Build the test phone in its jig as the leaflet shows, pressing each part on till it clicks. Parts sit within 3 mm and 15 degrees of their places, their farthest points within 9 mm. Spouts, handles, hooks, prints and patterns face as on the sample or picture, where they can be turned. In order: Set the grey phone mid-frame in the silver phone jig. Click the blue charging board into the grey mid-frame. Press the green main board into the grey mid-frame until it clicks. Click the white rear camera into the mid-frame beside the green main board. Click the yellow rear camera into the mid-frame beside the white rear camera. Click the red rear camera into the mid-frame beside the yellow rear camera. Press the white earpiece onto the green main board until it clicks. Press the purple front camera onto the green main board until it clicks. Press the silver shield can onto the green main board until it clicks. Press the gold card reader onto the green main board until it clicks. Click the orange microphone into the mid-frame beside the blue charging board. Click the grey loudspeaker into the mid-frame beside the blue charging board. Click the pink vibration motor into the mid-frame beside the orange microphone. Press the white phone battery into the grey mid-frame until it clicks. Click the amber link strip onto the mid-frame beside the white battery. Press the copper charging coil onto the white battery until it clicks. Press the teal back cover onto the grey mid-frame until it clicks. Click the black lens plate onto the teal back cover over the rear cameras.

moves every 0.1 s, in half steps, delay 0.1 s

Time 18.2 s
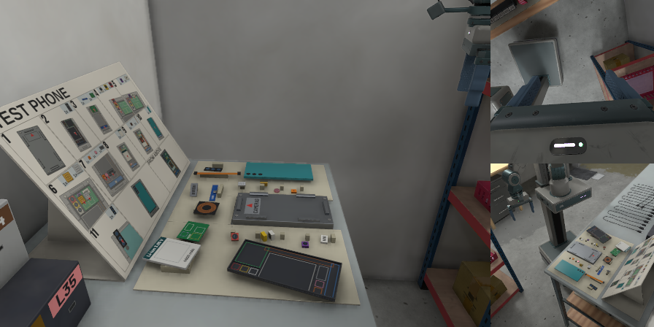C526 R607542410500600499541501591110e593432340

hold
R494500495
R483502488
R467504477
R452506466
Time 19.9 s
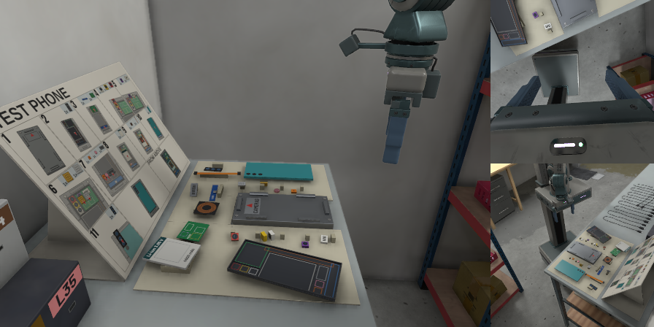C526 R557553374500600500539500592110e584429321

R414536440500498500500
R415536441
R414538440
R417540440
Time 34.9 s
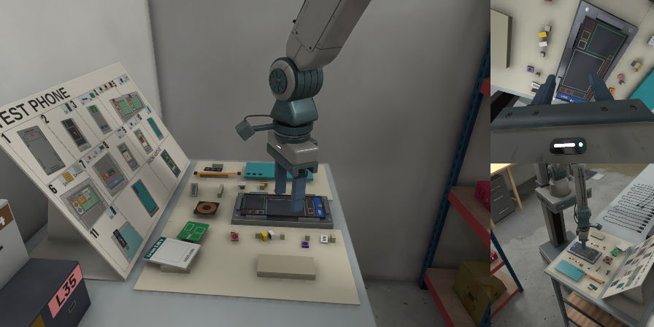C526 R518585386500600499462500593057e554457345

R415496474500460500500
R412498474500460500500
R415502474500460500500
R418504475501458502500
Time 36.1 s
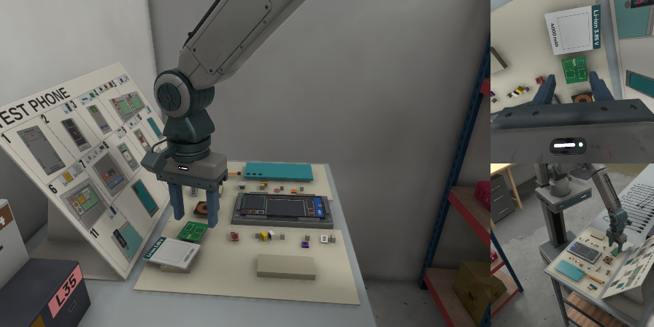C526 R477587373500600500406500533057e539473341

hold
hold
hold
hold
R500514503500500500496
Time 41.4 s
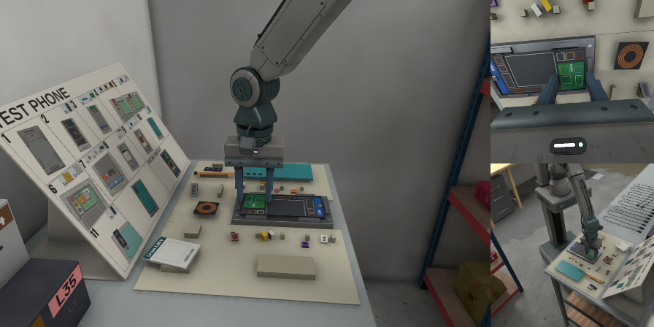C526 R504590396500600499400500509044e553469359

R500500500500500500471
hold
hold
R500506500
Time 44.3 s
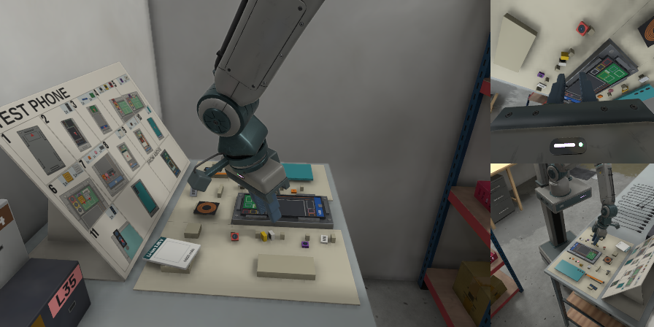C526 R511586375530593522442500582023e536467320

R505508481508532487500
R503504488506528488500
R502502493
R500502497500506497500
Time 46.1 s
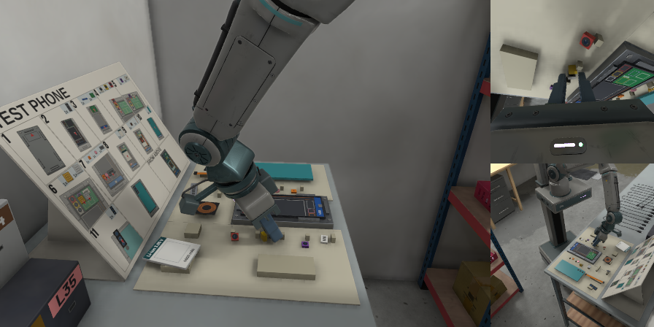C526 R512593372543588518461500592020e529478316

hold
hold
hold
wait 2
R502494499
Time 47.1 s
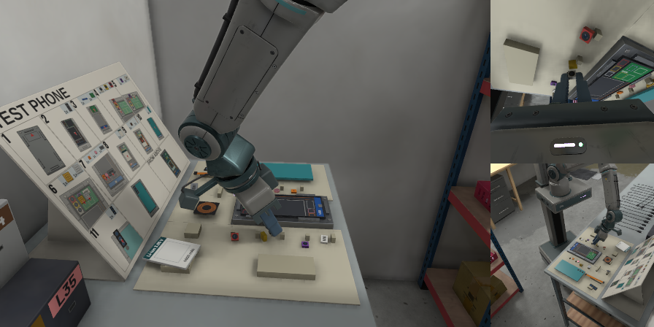C526 R512589372543588518461500592012e530476315

R491478492488500527500
R485484486485500534500
R480484480485500536500
R472488473485500536500
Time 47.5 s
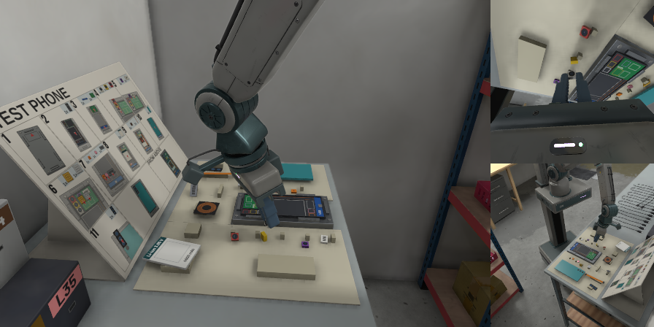C526 R510585370527596511461500592012e536466319

R471494472483502538500
R467500470483500538500
R466500468483500538500
R465500467485500536500
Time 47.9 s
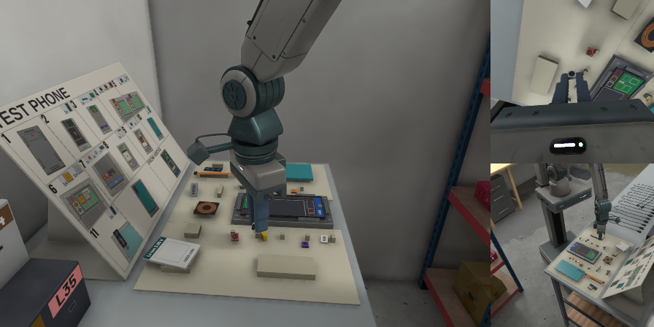C526 R504584364502600500461500592012e545457327

R469502469485502536500
R472512473483502538500
R477522477483500538500
R482526483485500534500
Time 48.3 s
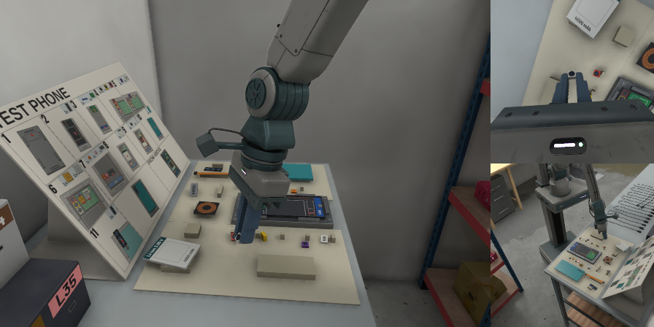C526 R498585358477597490462500592012e553454339

R486526488489500528500
R492526493492500519500
R498530497
R499526498
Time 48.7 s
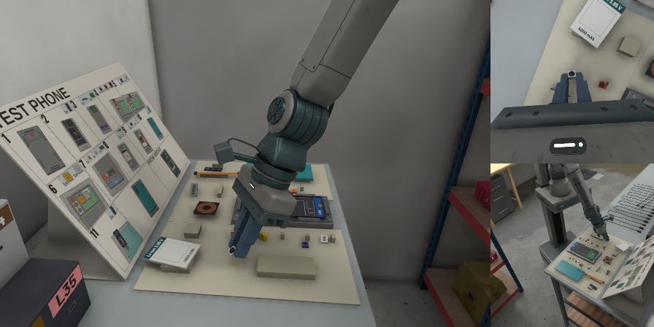C526 R495590356461590484462500592012e563460360

R499522498
hold
R501504502500500500510
R500500500
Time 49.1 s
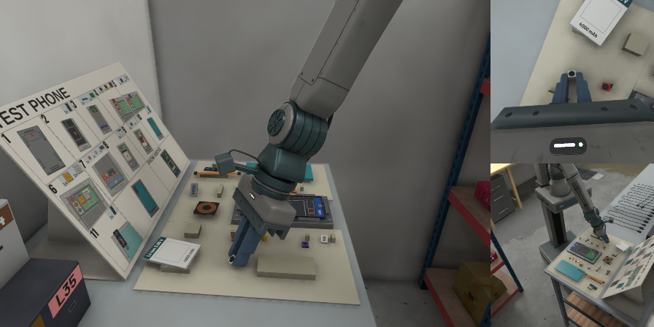C526 R495594356461590483462500592012e563465364

hold
hold
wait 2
R500482500
R500470500502500499500
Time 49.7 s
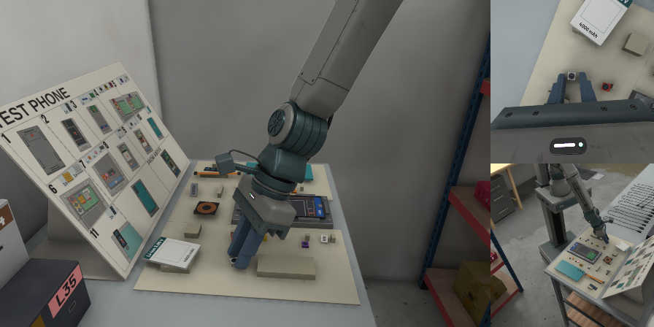C526 R495594356461590483462500592022e563465364

R502472499506504488500
R500488497507510477505
R494492495510512470500e417474357
R493492498511514469500
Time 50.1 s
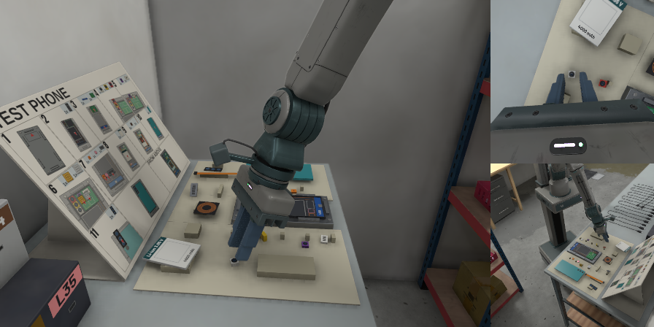C526 R496590355467593487464501593027e558458352

R493490498510514467500
R496494498510514467500
R496498498509512468500
R497498500508510474500
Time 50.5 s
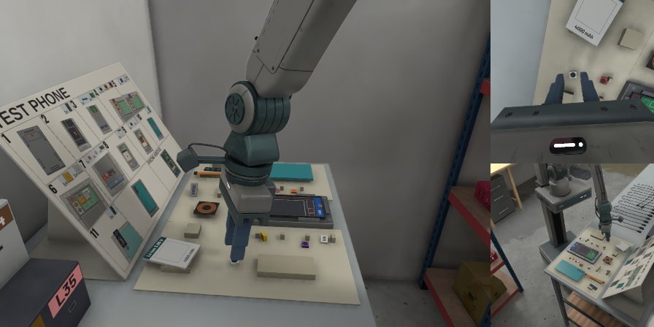C526 R494588355487599495473501596027e544459327

R498500501505506484500
hold
hold
hold
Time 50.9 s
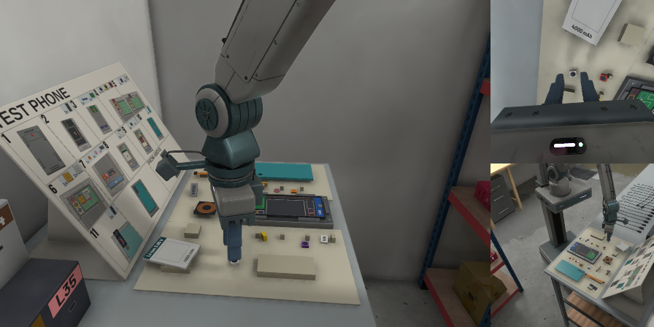C526 R494588355500600500478500598027e539462319

R503516500500500500496
R507532502
R507536502499498498500
R503524500
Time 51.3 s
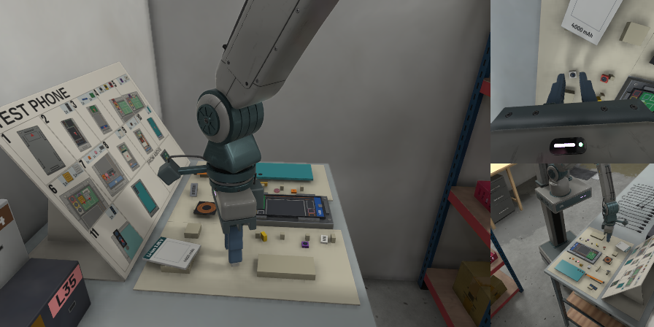C526 R495591355500600500478500598023e538464320

R500510500
hold
hold
R500500500500500500477
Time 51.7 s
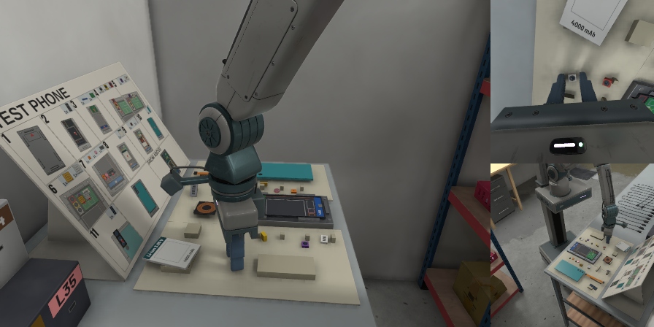C526 R495594355501600499477501597023e537466321

hold
hold
hold
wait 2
R500484500
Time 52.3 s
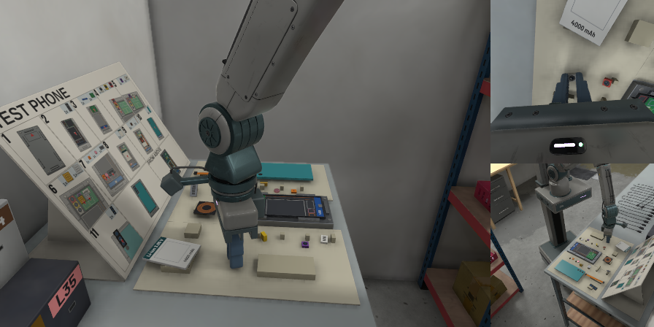C526 R495594355501600499477501597012e537466321

R501466504500502500500
R510456523501508502500
R519462545500514500500
R531474577500522500500e512492529
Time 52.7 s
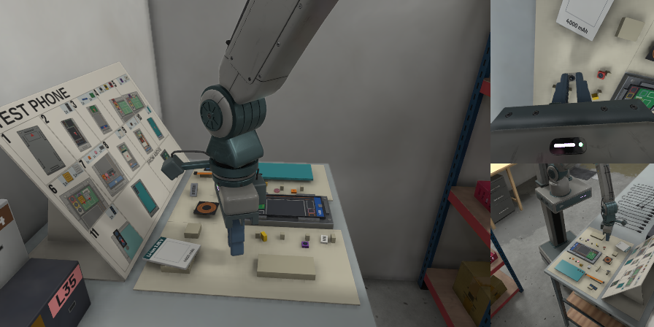C526 R496588358500600500480500598012e539463320

R537486598499528498500
R541498607500530500500
R541504604500530500500
R534510585502524499500
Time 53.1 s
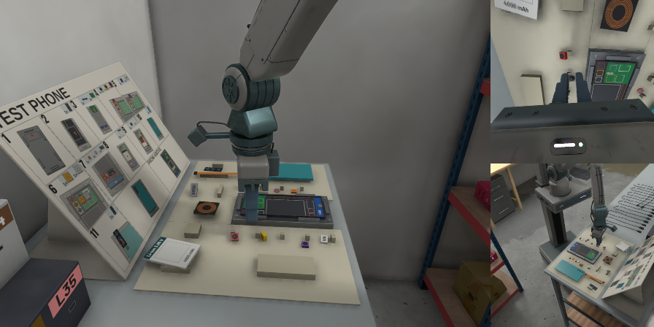C526 R503586377500600499499501600012e541463329

R523512560502516499500
R510510530500508500500
hold
hold
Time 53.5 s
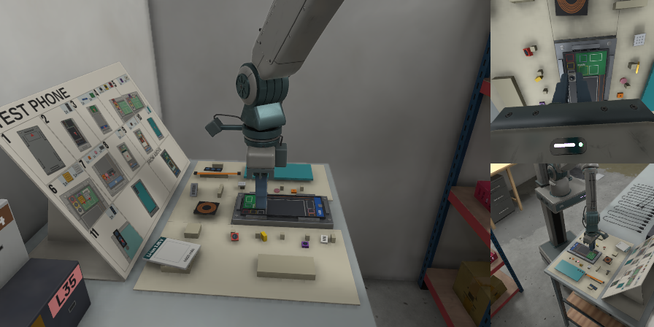C526 R507588388501600499509501600012e541466337

hold
hold
R502502499
R500506497
R500510497
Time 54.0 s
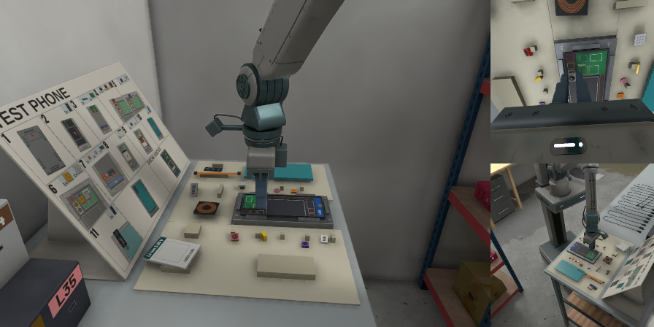C526 R507588387500600499509501600012e542466337

R499512498
R500514500
R500516500
R500516500
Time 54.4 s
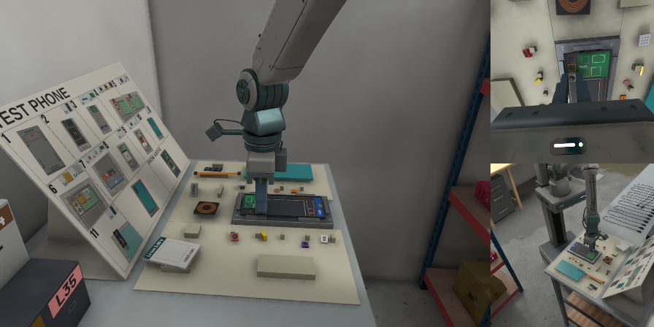C526 R507590387501600499509501600012e541467337

R500518500
R500520500
R500516500
R500510500
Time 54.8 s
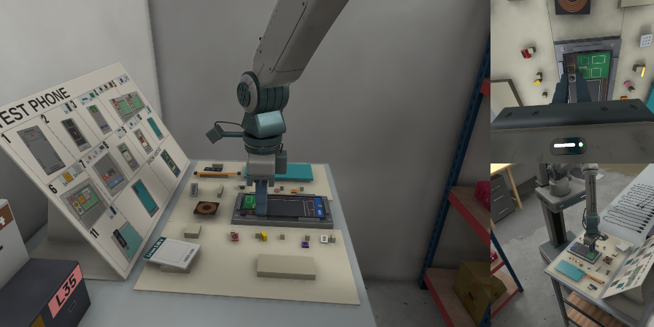C526 R507591387500600499509501600012e541468338

R500502500502500499510
R500500500502500499505
hold
hold
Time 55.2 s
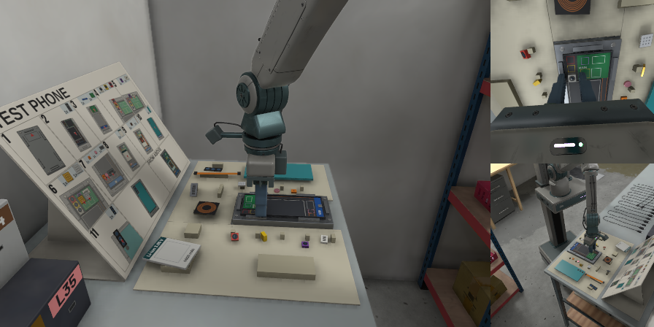C526 R507591387501600500509500600017e541468337

hold
hold
R500488500
R502480499500498503500
R502478493500488507500
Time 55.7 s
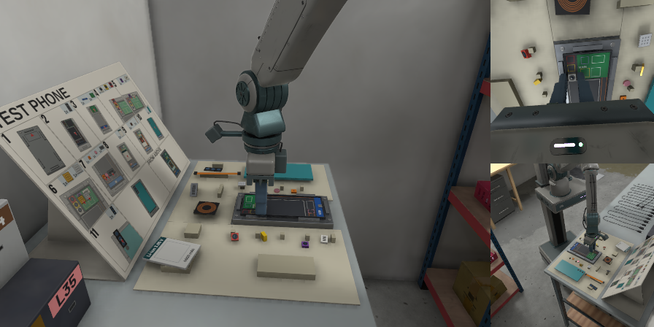C526 R507590387501600500509500600017e541467337

R504484485501478512506
R503488475501472514500e530466507
R505490466499472516500
R507494460498470517500
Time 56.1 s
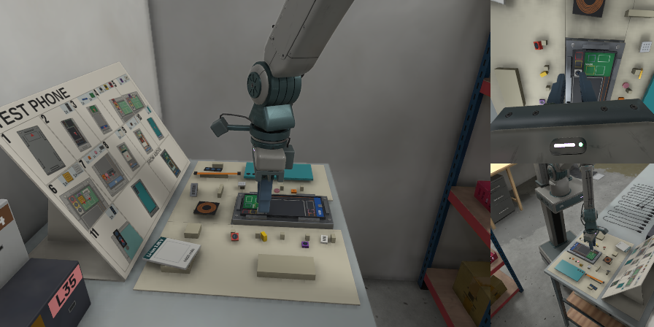C526 R508586384492600500494500600023e546461338

R509498458496470515500
R510504460496470515500
R507508462496470515500
R504510469496472515500
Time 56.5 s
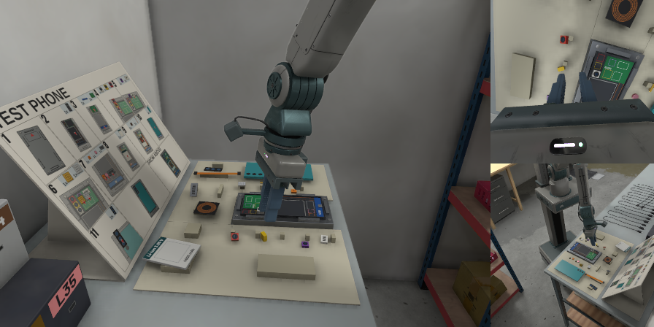C526 R509586375482598495474500596023e553456343

R504508479497478512500
R502504489498486507500
hold
hold
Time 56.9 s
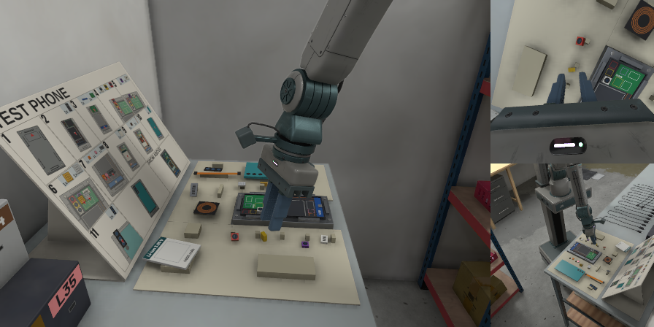C526 R510588371476597490461499592023e560455350

hold
hold
hold
R500502500503500488500
R502502499509500476500
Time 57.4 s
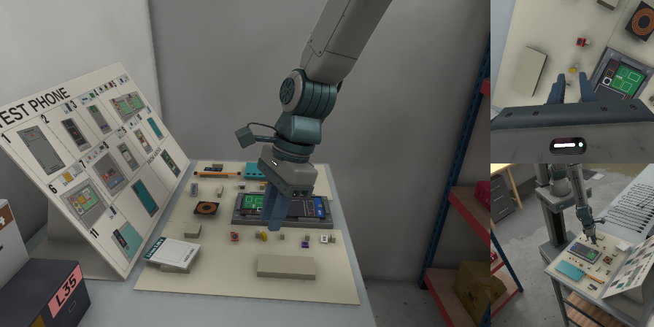C526 R510588371477597490461500592023e560455351

R496500495515500466500
R498498497516502465500
R500496500515502464500
R501498502515500464500
